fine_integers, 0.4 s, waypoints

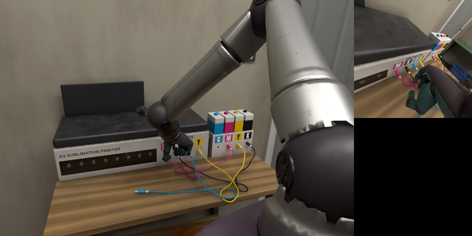R 571 -57 881, 17 7 -98, 38 -92 0, 10, tips 17 29 107, 18 65 108, 6 44 74, -10 41 66, -21 39 60. Base. Camera -62 277 1296, 82 -45 -35, -48 -88 2
57067,-5662,88053,-30297,-6045,-2886,1032,1740,2910,10682,1767,6526,10787,650,4356,7406,-975,4057,6625,-2141,3915,5988,0,0,0

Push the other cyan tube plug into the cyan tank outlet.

54855,1120,87761,-27519,-12865,-2813,1027,1754,2842,10596,1725,6458,10784,649,4313,7372,-977,4060,6598,-2102,3912,5949,2,6,2
